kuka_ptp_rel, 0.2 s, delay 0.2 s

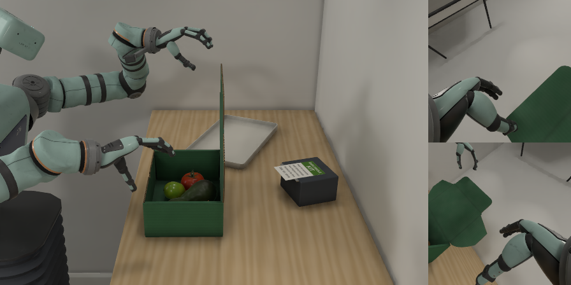R joints 13 103 21 132 71 -36 62, 503 -240 1121, 58 27 -76, 69 33 65, 81, tips 13 -10 103, 18 89 104, 3 90 105. L joints 82 53 -20 121 56 -92 79, 582 128 1240, 78 -23 -58, -57 10 -81, 57, tips 12 -4 105, 18 -74 106, 3 -74 106. Torso joints 169. Base. Camera 649 -1176 1627, -2 90 -43, 100 2 0

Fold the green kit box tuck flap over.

R: PTP_REL {A1 0.40, A2 1.87, A3 -1.33, A4 -0.31, A5 -1.53, A6 1.59, A7 1.70}
L: PTP_REL {A1 -0.54, A2 0.20, A3 0.21, A4 -0.48, A5 -0.24, A6 1.03, A7 -0.63}
L: GRIP(56.5)
SET_base({forward -14.0, left -12.4, turn_left -0.50})
